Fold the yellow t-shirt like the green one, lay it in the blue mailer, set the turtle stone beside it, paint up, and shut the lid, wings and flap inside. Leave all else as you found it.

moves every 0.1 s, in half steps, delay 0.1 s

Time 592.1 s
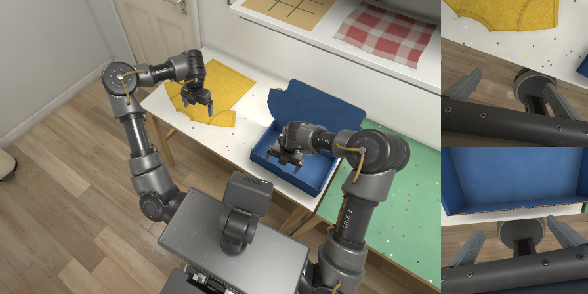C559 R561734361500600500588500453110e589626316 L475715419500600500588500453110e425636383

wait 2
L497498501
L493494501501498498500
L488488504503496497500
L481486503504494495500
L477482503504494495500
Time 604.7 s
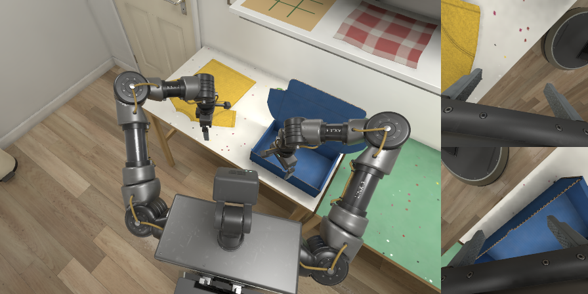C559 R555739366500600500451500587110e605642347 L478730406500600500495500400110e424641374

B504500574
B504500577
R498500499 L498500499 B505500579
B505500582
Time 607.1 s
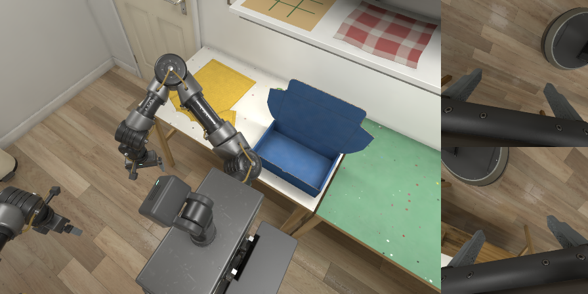C559 R421739356500600500402500482110e458642398 L359730296500600500593500464110e371641238

R503500503 L501500503 B501500509
B502500503
B507500500
R500500500 B515500499
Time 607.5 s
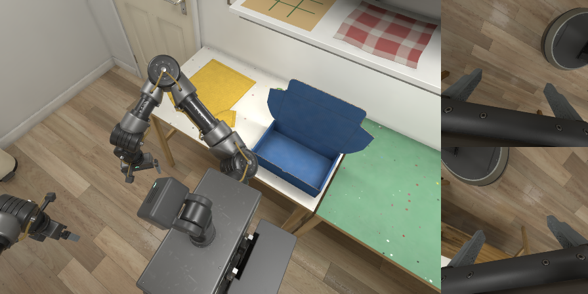C559 R419738355500600500402500480110e455642398 L358730295500600500594500465110e370641237

B525500500
B534500501
B542500501
B549500501
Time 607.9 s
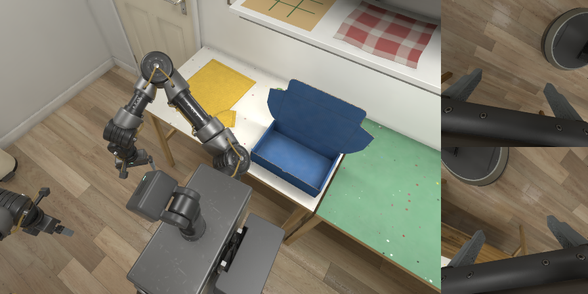C559 R410738361500600500402500481110e443642405 L348730301500600500594500465110e358641244

B555500500
B560500500
B564500500
B568500500
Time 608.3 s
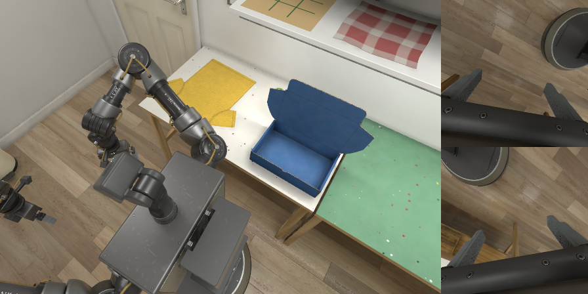C559 R385739375500600500402500481110e421642417 L323730314500600500594500465110e335641256

B569500499
B570500499
B569500499
B567500499
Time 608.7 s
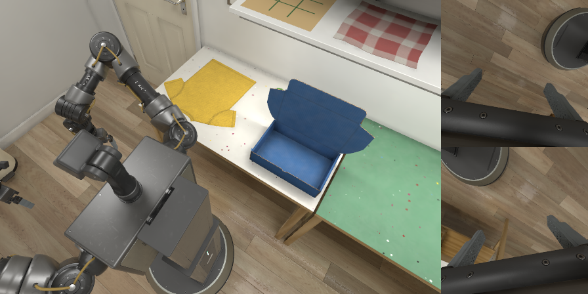C559 R362739388500600500402500481110e395642432 L300730328500600500594500465110e309641271

B563500499
B559500500
B553500500
B547500500
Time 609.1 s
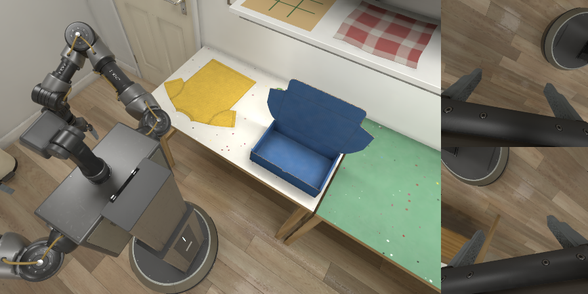C559 R336739402500600500402500481110e372642445 L274730342500600500593500465110e286641284

B540500500
B532500500
B523500499
B513500499
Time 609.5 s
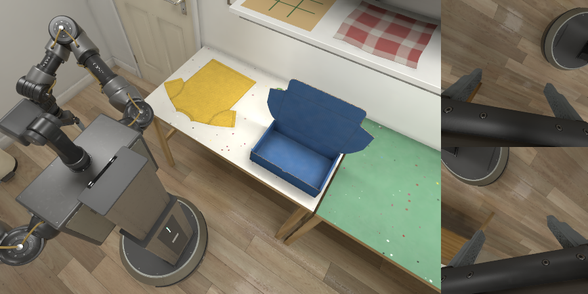C559 R323739409500600500402500481110e360642452 L261730349500600500593500464110e274641291

hold
B501500496
B501500490
B503500483
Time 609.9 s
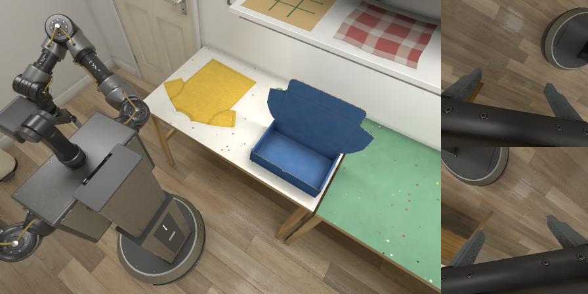C559 R323738410500600500402500482110e360642453 L261730350500600500593500464110e272641293

B504500478
B505500472
L501500503500502500500 B506500467
B508500462
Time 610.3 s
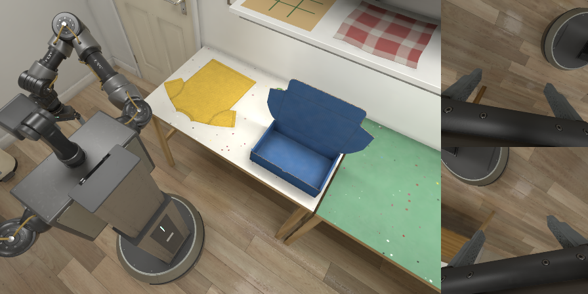C559 R328739418500600500400500490110e368642457 L261730364500600500590500456110e267641304

R502500501 B509500457
B509500452
R501500503 B510500447
B512499442
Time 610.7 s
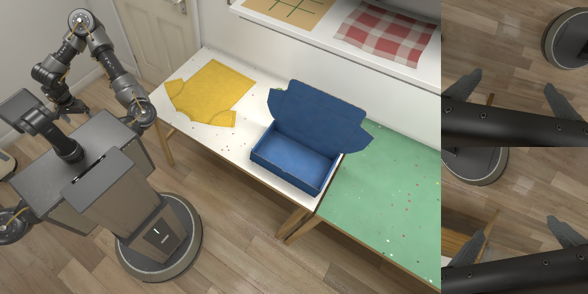C559 R336739428500600500400500502110e383642462 L263730383500600500583500445110e262641326

L502498501 B513499437
B513499435
B514499431
B515499427
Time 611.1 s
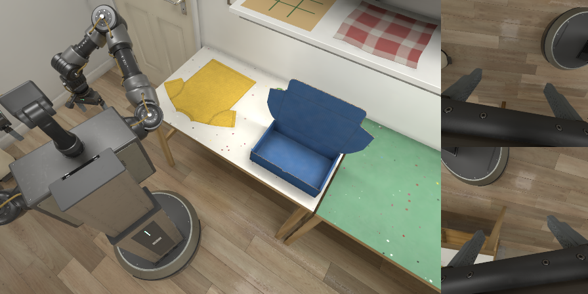C559 R354739443500600500403500524110e405642467 L273730415500600500569500428110e259641357

B515499424
R502500501 B515499421
B516499419
B517499417
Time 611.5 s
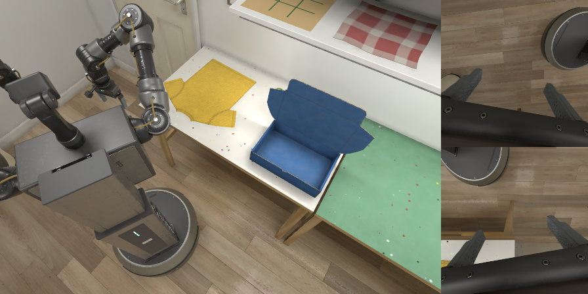C559 R374739454500600500410500543110e432642466 L288730443500600500553500415110e264641393

L502500501 B517499416
B517498414
B517498414
B517498414
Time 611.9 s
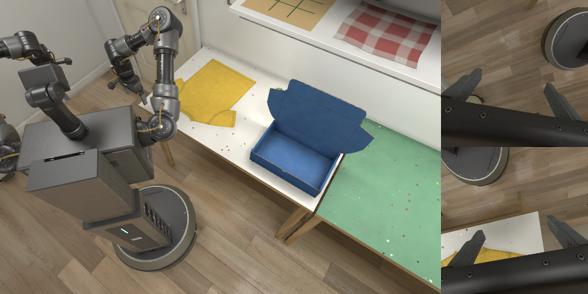C559 R401739461500600500424500565110e460642457 L315730472500600500530500405110e280641431

B517498416
B517498415
B517498417
B517498417
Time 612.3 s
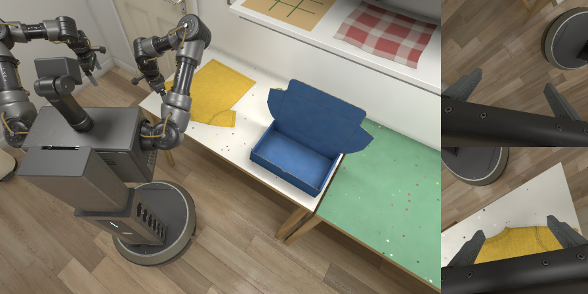C559 R429739461500600500443500582110e485642442 L349730493500600500504500400110e304641463

B516498420
B515498422
B515498425
B515499427
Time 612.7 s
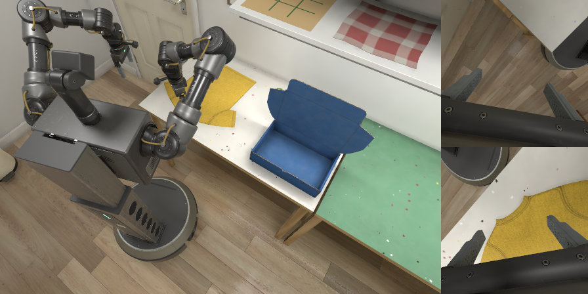C559 R457739453500600500467500595110e504642423 L389730506500600500477500403110e333641486

B514499431
B513499433
L498498499 B512499436
B511499441
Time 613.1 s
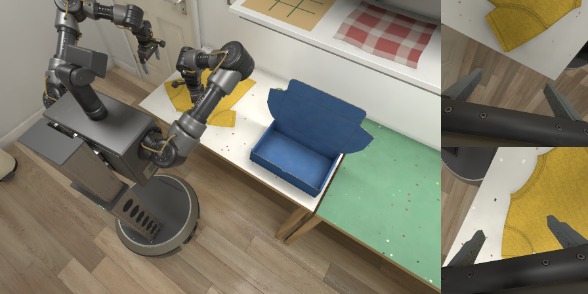C559 R476739443500600500487500599110e516642404 L420730508500600500458500409110e361641500

B511499445
B510499450
B508499457
B507499461
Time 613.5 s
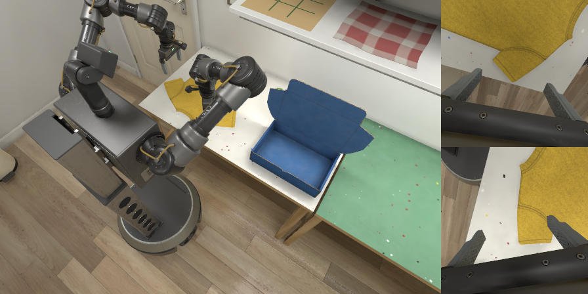C559 R488739433500600500501500600110e522642388 L441730506500600500446500416110e384641506

L496500498 B507499466
R497498501 B506499471
L499500502 B504499477
B503499484
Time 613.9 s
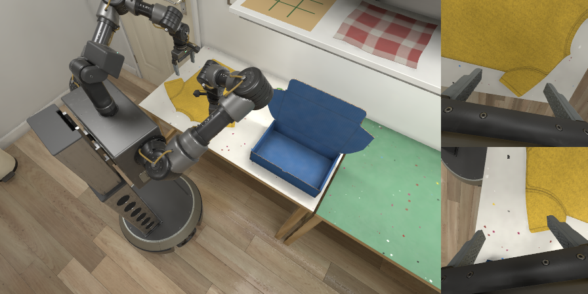C559 R495739426500600500510500599110e525642378 L456730503500600500438500421110e397641508

R497500501 L496498500 B502499489
B501499494
hold
hold
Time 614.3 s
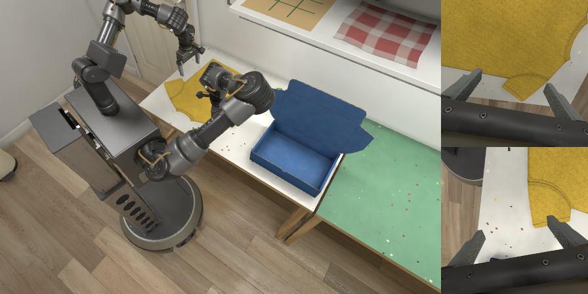C559 R496739424500600500513500599110e525642376 L459730502500600500436500423110e400641509

hold
B503500500
B514500500
B529500501
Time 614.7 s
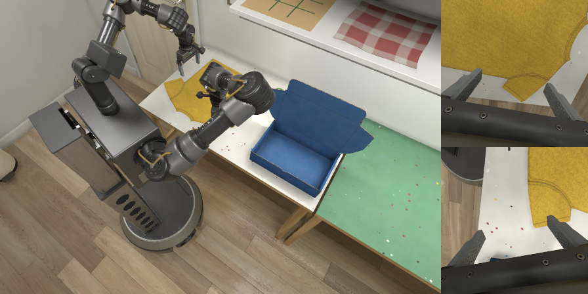C559 R497738424500600500514500599110e527642376 L460729502500600500436500423110e403641510

B542500506
B549501509
B548501508
B538501505
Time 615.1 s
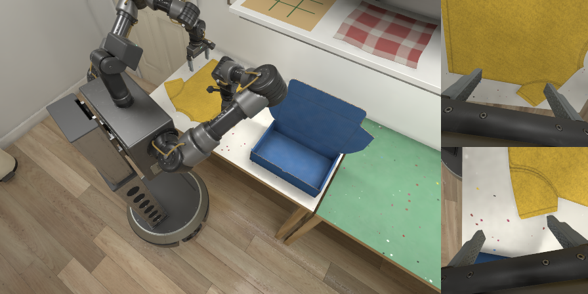C559 R512739437500600500514500599110e542642390 L475730514500600500436500424110e417641523

B523501504
hold
hold
hold
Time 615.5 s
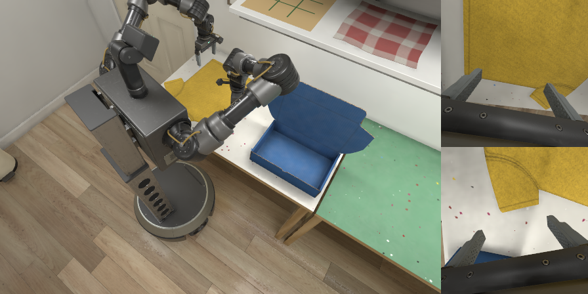C559 R517739443500600500512500599110e546642395 L479730520500600500436500423110e420641527

hold
hold
hold
hold
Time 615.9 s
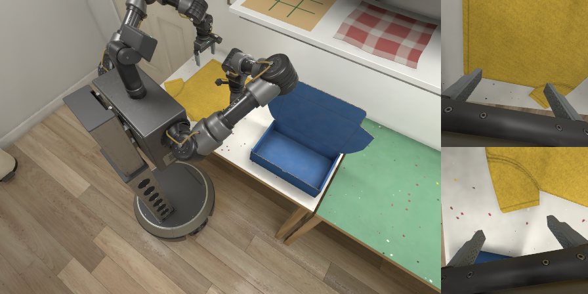C559 R517739443500600500513500599110e546642395 L480730520500600500436500423110e420641527

hold
hold
hold
R499502502500500500496 L524500495498500499496 B500500500
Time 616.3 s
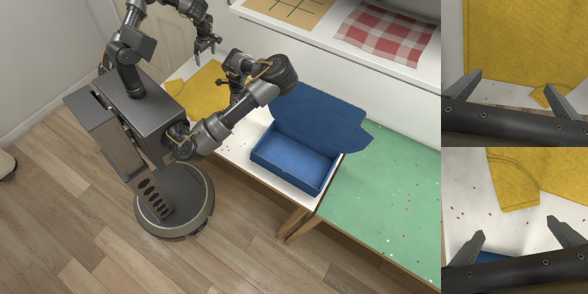C559 R517739443500600500513500599110e546642395 L480730520500600500436500423110e420641527

R498502504500500500490 L548500489499500497491
R498504504 L564502486497500497500
R500508504500500500494 L571504486497500497494
R500508506 L575506486497500497500
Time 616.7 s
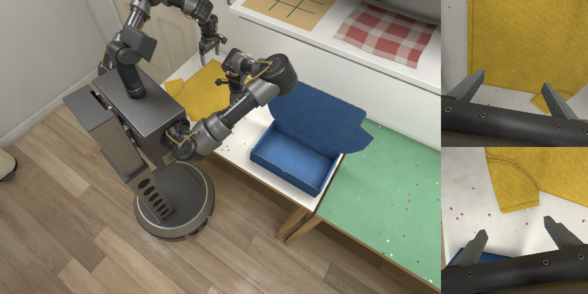C559 R517739443500600500513500599095e546642396 L489730518502600498436500423096e430643523

R497510507500500500492 L578508485498500495493
R497510507 L579510483496500494500
R498512506500498500492 L581512482496498494493
R500514506 L580516484496498494500
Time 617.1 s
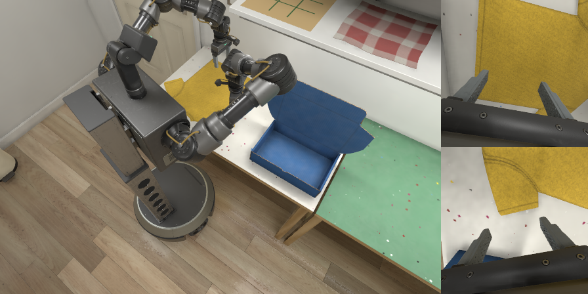C559 R516742445500600500512500599078e545644398 L508732515505600495436499423082e443648516

R500518506500500500492 L578518485496500494493
R498520506500500500500 L576522484496500494500
R498520506500500500492 L573522485497500492492
R498520506 L569526485497500492500
